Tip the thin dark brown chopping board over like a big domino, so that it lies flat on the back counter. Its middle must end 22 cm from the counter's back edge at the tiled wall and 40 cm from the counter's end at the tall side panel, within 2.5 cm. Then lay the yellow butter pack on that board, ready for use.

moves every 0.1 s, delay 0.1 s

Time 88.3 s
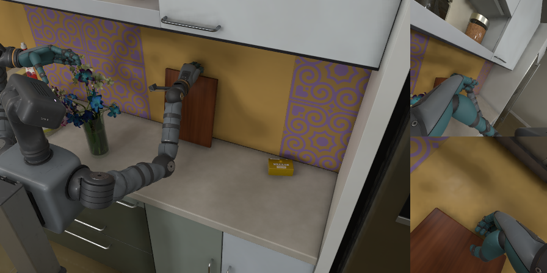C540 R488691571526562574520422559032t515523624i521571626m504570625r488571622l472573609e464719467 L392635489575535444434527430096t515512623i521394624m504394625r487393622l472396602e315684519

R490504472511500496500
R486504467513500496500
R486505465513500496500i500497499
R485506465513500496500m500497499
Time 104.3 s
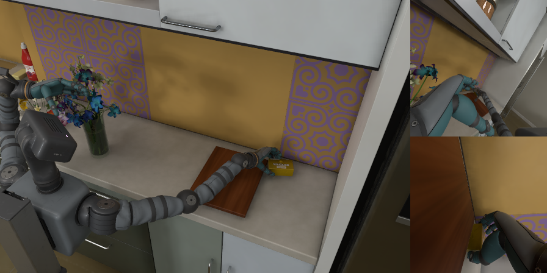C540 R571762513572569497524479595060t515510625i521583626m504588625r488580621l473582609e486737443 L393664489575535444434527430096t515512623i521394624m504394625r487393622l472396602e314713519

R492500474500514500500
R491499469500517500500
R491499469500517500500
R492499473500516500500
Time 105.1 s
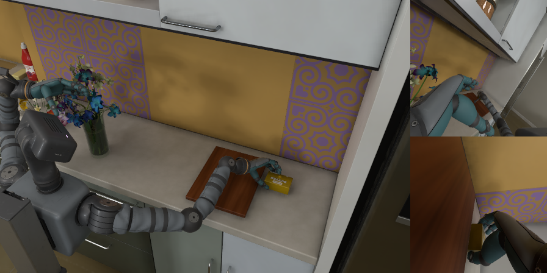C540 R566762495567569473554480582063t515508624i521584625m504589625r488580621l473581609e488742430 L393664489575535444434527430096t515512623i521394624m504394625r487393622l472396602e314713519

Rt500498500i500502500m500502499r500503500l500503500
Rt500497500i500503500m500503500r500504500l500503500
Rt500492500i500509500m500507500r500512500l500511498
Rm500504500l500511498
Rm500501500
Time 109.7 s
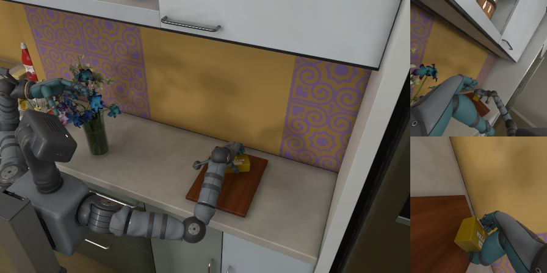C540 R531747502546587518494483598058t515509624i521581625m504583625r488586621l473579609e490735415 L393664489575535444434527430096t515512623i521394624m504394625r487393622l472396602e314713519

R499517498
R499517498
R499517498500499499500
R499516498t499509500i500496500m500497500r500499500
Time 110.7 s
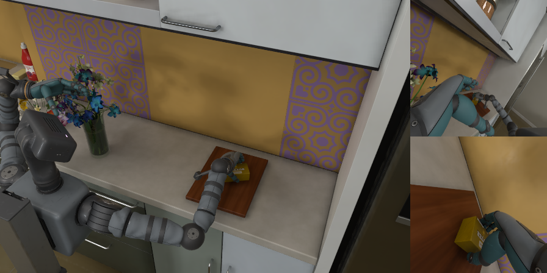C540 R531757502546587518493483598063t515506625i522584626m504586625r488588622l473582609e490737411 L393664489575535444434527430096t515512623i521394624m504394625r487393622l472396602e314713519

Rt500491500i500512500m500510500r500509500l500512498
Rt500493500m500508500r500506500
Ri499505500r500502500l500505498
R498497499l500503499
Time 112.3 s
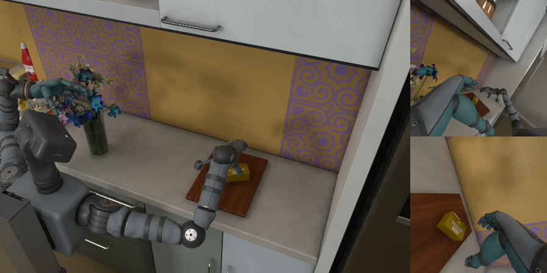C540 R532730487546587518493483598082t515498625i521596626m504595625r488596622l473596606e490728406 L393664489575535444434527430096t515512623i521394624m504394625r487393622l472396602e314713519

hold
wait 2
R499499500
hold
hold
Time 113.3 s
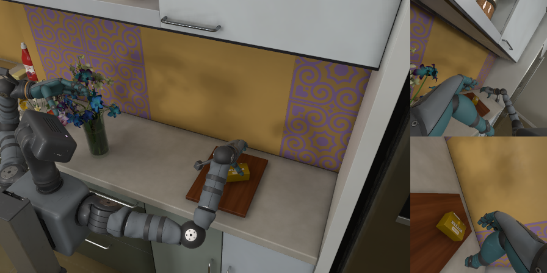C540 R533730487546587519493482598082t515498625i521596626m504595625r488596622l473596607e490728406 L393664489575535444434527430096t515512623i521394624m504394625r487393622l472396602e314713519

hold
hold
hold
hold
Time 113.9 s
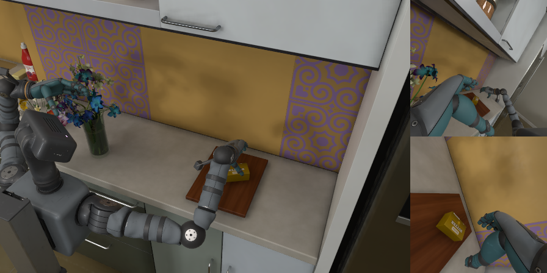C540 R533730487546587519493483598082t515498625i521596626m504595625r488596622l473596607e490728406 L393664489575535444434527430096t515512623i521394624m504394625r487393622l472396602e314713519

hold
hold
hold
hold
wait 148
done
